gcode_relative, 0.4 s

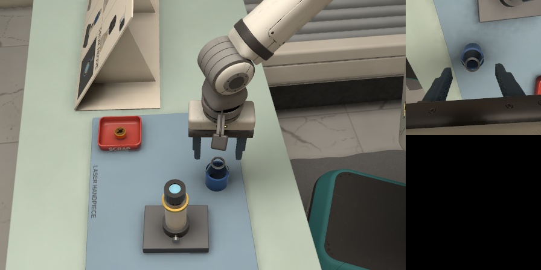R 515 381 113, 0 0 -100, 96 29 0, 66. Camera 403 920 880, 16 -59 -79, -96 -29 3

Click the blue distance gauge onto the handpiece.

G91 G1 X0.0 Y-0.9 Z-7.4 A-0.1 B0.1 C1.8 S65.9
